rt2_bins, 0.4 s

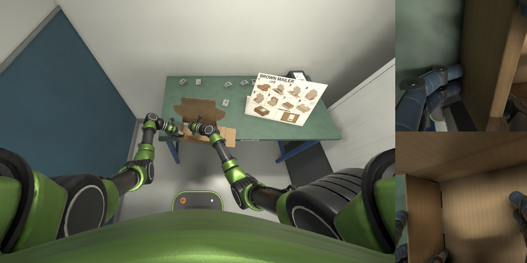R 586 42 57, 50 24 -83, -16 -92 -37, 126, tips 0 -75 143, 12 66 147, -12 73 146. L 529 127 18, -1 -37 -93, -17 -92 36, 5, tips 0 17 142, 12 -6 146, -12 -6 146. Base. Head 0 62. Camera 97 0 912, 47 0 -88, 0 -100 0

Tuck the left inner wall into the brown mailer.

0 128 126 138 83 135 128 42 128 132 129 128 125 129 128 119 130 128 128 128 128 128 128 255 128 127 127 128 128 128 128 128 128 128 128 128 128 128
